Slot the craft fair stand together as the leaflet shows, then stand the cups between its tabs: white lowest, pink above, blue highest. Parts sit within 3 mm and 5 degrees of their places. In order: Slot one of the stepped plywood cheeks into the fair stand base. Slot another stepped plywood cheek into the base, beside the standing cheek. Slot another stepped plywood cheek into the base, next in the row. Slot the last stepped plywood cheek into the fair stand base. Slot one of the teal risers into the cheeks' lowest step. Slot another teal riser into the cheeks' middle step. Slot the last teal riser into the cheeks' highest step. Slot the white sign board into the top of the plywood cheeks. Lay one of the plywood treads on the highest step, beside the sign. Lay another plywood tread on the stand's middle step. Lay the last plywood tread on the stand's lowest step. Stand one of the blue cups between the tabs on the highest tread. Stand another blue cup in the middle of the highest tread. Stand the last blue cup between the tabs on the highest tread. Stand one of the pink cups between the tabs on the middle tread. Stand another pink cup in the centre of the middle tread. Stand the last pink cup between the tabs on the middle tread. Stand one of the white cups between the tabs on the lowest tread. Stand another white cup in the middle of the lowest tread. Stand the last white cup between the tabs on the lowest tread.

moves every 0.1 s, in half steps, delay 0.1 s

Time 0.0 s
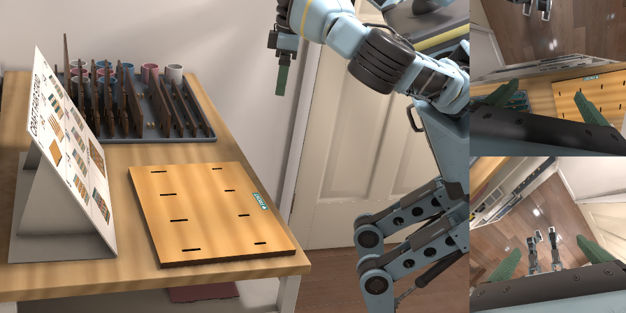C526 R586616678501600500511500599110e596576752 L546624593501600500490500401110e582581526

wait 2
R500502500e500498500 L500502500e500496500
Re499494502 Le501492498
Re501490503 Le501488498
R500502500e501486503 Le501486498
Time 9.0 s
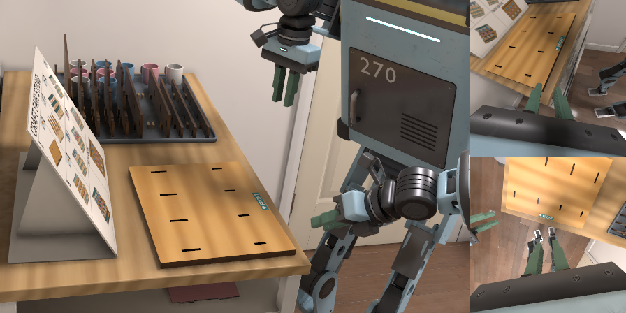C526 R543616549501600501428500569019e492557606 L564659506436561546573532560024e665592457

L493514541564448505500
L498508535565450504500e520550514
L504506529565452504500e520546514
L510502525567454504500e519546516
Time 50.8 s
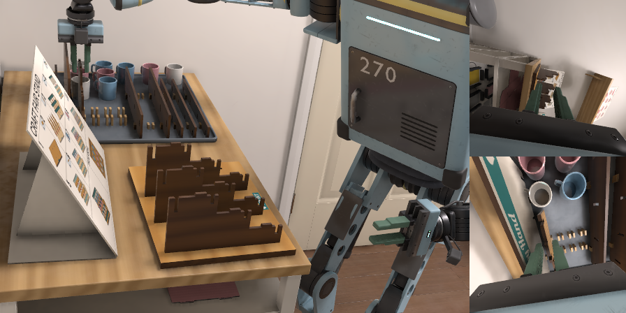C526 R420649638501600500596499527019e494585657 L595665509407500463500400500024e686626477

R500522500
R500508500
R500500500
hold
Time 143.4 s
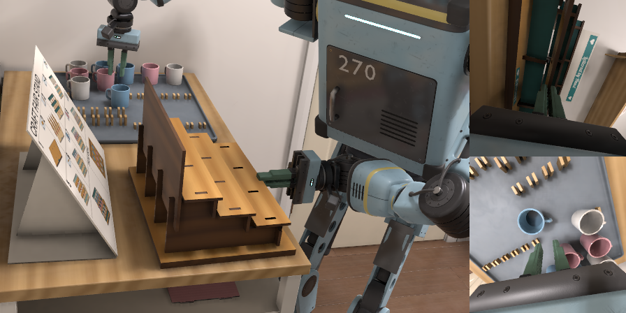C526 R439657666497600499400497500021e507571691 L536660542405501468499400499005e622635494

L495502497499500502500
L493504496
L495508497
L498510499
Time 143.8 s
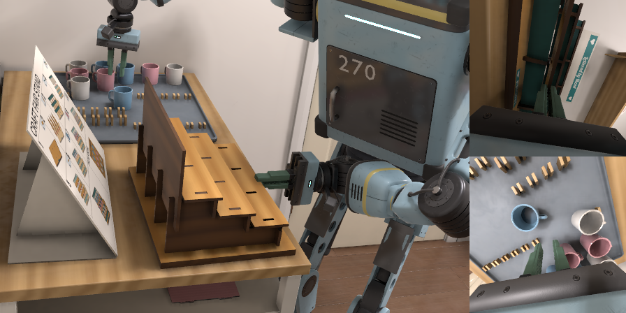C526 R439657666497600499400497500021e507571691 L535661541405501468499400500005e621635495

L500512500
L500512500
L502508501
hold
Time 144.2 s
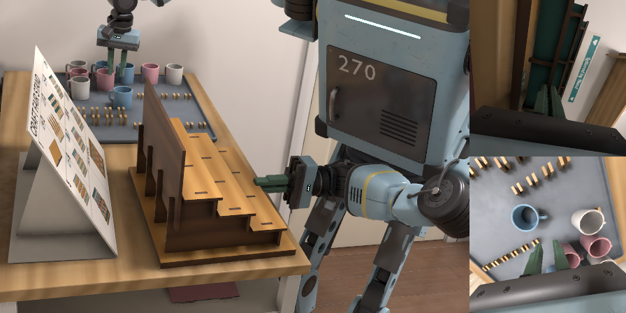C526 R439657666497600499400497500021e507571691 L535663541405500468500400500005e622635496

hold
R512496486500498500500
R527492469
R547490452499498502500
R556494441499496502500e521492513
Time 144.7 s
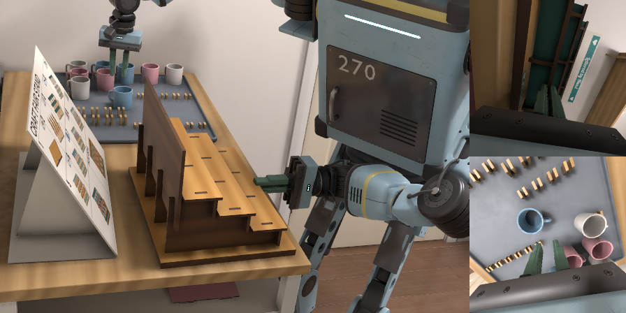C526 R443656662497600499400497499021e509570693 L535663541405500468500400500005e622635496

R548502448e512498508
R531510464
R514510485
hold
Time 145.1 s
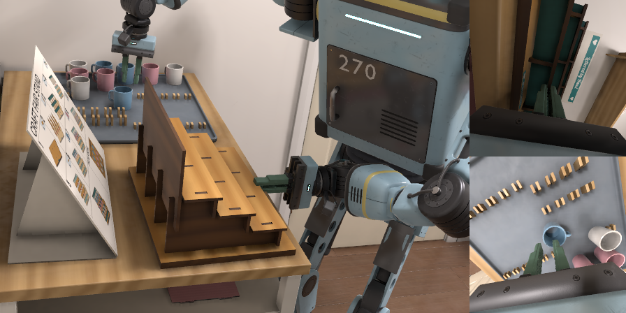C526 R452657652496600499400496497021e510569694 L535663541405500468500400500005e622635496

R500500500
hold
R500502500
R501518503
R501536503
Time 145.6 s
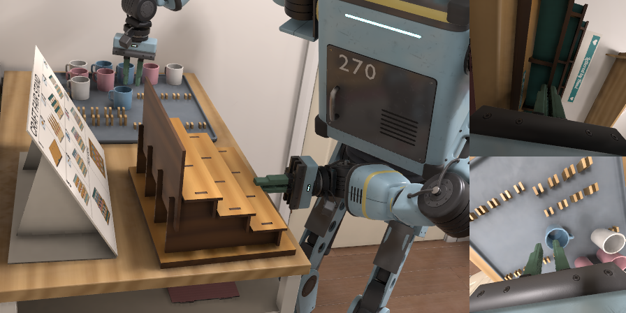C526 R452658652496600499400496497021e510569693 L535663541405500468500400500005e622635496

R502544501
R500540500
R500524500
hold
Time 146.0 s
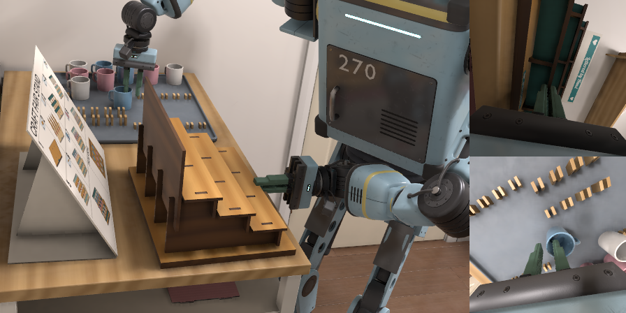C526 R452666653496600499400496498021e507570691 L535663541405500468500400500005e622635496

hold
R500500500500500500479 L500504500500500500511
hold
hold
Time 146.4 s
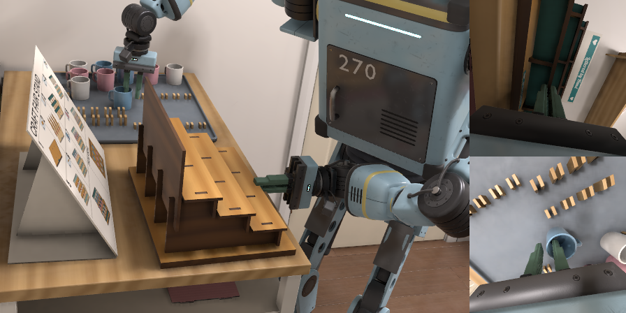C526 R453667652496600499400496498006e507570691 L535663541405500468500400500016e622635496

hold
hold
hold
R500476500 L520498505
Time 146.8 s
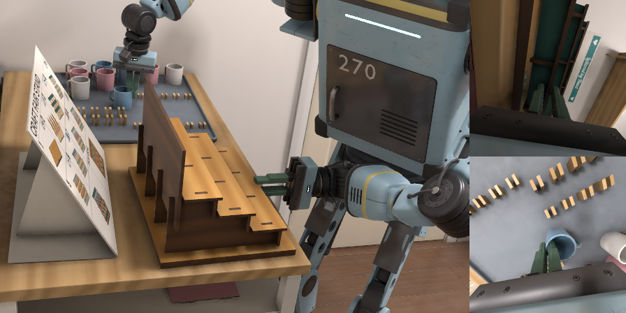C526 R452666652496600499400496498004e507570691 L535663541405500468500400500016e622635496

R500450500 L542498505500498500508e515506492
R501422498 L564500485500496500500e533500479
R506406492500502500500 L573500461500496500500e552494463
R513404473500506500500 L581498446500494500500
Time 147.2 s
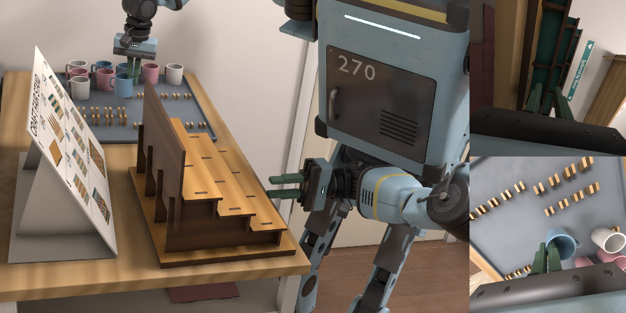C526 R453651652496600499400496498004e512568695 L547663538406501466499400500024e629635491

R525418450500510500500 L581500445500492500500e589496466
R535444430500514500500e495502497 L580498444499492502500e593492471
R544468417498518499500e480508490 L580500444499494502500e598488473
R547482407499518497500e467510481 L579500445500494500500e601484477
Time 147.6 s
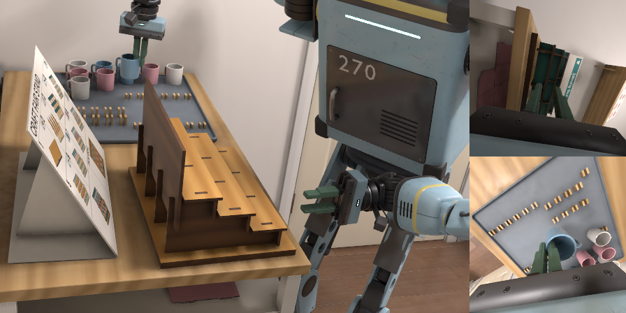C526 R460638638496600499400496508004e512567695 L565663526408500462500400500024e649633484

R547484403501520498500e456512471 L581500442500492500500e606480484
R542486403500520500500 L580498444499494502500e602474488
R540486402498518499500 L576500446499494502500e589466491
R537486400498518499500 L562500457500494500500e573470496
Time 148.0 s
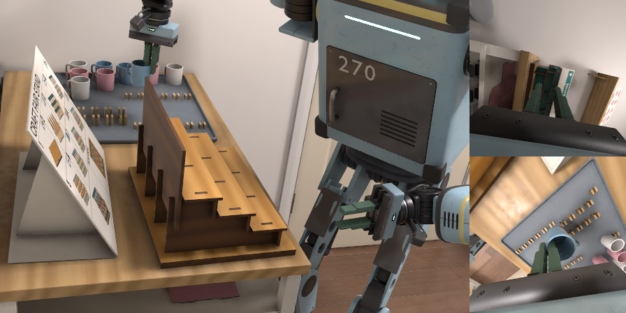C526 R470635617496600500403496522004e501570687 L583662514410500457500400500024e671627481

R534486401500520500500 L544502470e558480504
R533488398500520500500 L523502485e535492506
R533486398498520499500
R532486400498520499500
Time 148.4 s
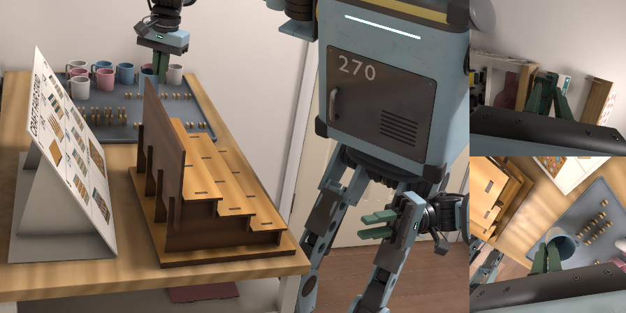C526 R477632596496600501407496536004e487576671 L588662510410500456500400500024e679624481

R532486400500520500500
R532486400500520500500
R532486400500520500500
R532486400500518500500e467512387
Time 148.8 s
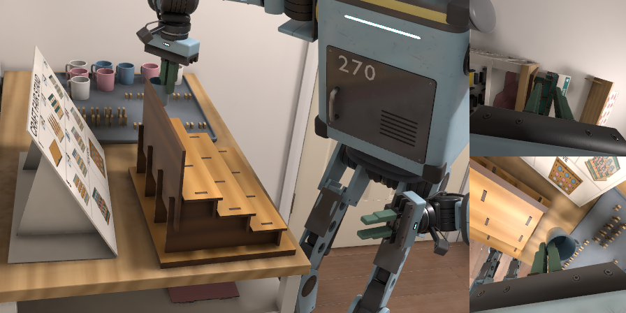C526 R484629574497600502413496550004e475582648 L588662510410500456500400500024e679624481

R532486400500518500500
R532484400500520500500
R534486401498520499500
R533486403498518499500
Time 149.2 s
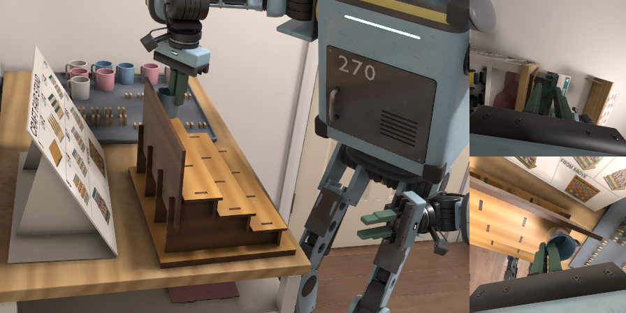C526 R491626552497600503422496562004e472584623 L588663510410500456500400500024e679624481

R531486402500518500500
R532486400500520500500e516492392
R534486401500520500500e521476399
R534484401499518502500e529466403
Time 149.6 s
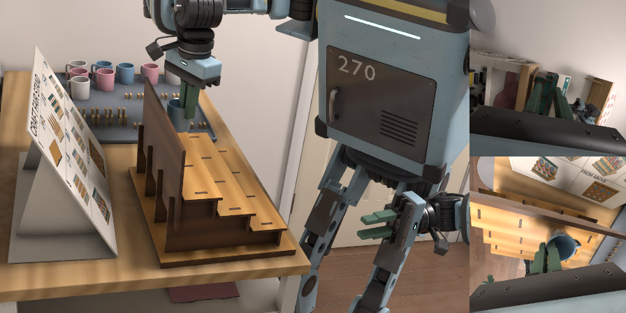C526 R498623530498600504431496573004e475582600 L588663510410500456500400500024e679625481

R531484402499518502500e536472406
R530486403500518500500e542484407
R531492406500518500500e548490412
R525506423497516501500e542498434 L501500498
